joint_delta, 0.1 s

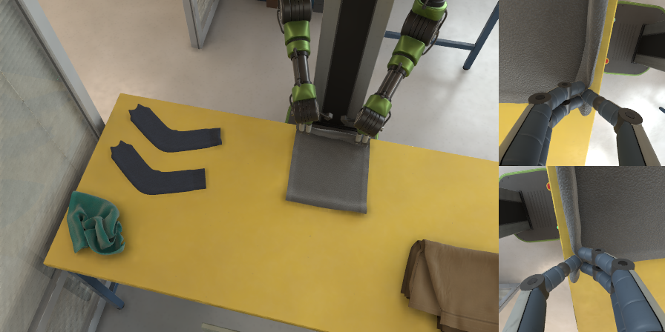R joints -18 4 71 14 -115 20, 366 -100 851, -4 0 -100, 100 -1 -4, 0, tips 0 -10 144, 12 4 146, -12 4 146. L joints -19 4 70 14 -115 20, 366 98 851, -4 0 -100, -100 0 4, 0, tips 0 9 145, 12 -5 146, -12 -5 146. Torso joints 829. Base. Camera 1325 -36 2328, -45 -14 -88, -23 97 -3

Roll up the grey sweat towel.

R496491516497503505500t500520490i500483491m500485492 L500491516499502499500t500481490i500516492m500515492 B500500500
